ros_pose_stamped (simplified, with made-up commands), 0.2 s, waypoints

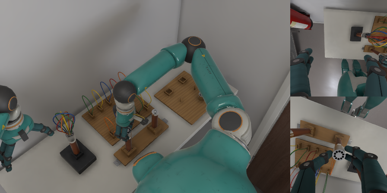R 351 -99 172, 1 1 -100, -34 94 0, 28, tips 0 -23 146, 12 23 147, -12 21 147. L 430 209 352, 2 1 -100, 0 -100 -1, 126, tips 0 75 145, 12 -74 147, -12 -74 147. Base. Camera -105 275 1155, 42 -43 -80, -72 -70 0
right_pose: {position: {x: 0.3511, y: -0.0989, z: 0.1719}, orientation: {x: -0.174, y: 0.985, z: 0.002, w: 0.005}}
right_gripper: {position: 0.0279}
right_thumb: {thumb_x: 0.0000, thumb_y: -0.0232, thumb_z: 0.1458}
right_index: {index_x: 0.0115, index_y: 0.0229, index_z: 0.1468}
right_middle: {middle_x: -0.0115, middle_y: 0.0207, middle_z: 0.1466}
left_pose: {position: {x: 0.4301, y: 0.2087, z: 0.3518}, orientation: {x: -1.000, y: 0.000, z: -0.008, w: 0.005}}
left_gripper: {position: 0.1261}
left_thumb: {thumb_x: 0.0000, thumb_y: 0.0751, thumb_z: 0.1454}
left_index: {index_x: 0.0115, index_y: -0.0740, index_z: 0.1466}
left_middle: {middle_x: -0.0115, middle_y: -0.0740, middle_z: 0.1466}
base: {forward: 0.0000, left: 0.0000, turn_left: 0.000}

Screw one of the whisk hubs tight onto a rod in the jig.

right_pose: {position: {x: 0.3512, y: -0.0989, z: 0.1718}, orientation: {x: -0.174, y: 0.985, z: 0.003, w: 0.005}}
right_gripper: {position: 0.0384}
right_thumb: {thumb_x: 0.0000, thumb_y: -0.0287, thumb_z: 0.1458}
right_index: {index_x: 0.0115, index_y: 0.0265, index_z: 0.1468}
right_middle: {middle_x: -0.0115, middle_y: 0.0272, middle_z: 0.1466}
left_pose: {position: {x: 0.4301, y: 0.2090, z: 0.3518}, orientation: {x: -1.000, y: 0.000, z: -0.008, w: 0.005}}
base: {forward: -0.0001, left: -0.0002, turn_left: 0.000}
